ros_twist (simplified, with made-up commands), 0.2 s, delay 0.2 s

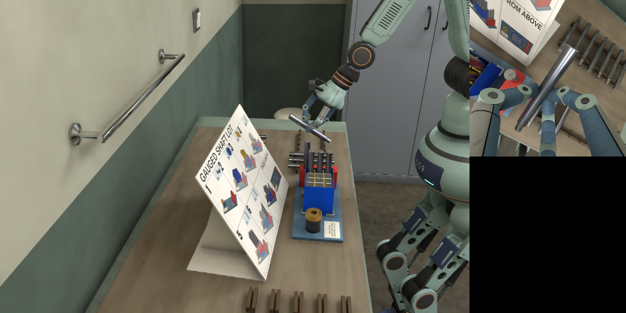R 449 -55 194, 54 -8 -84, -23 -97 -6, 7, tips 0 -21 145, 5 4 145, -6 4 145. Base. Camera 873 1107 750, -15 -87 -47, -98 18 -3

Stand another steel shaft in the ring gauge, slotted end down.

twist: {linear: {x: 0.071, y: 0.233, z: 0.123}, angular: {x: 0.03, y: -0.78, z: 0.03}}
gripper: {position: 0.016}
thumb: {thumb_x: 0.000, thumb_y: 0.000, thumb_z: 0.000}
index: {index_x: 0.000, index_y: 0.000, index_z: 0.000}
middle: {middle_x: 0.000, middle_y: 0.000, middle_z: 0.000}
cmd_vel: {linear: {x: 0.000, y: 0.000}, angular: {z: 0.00}}
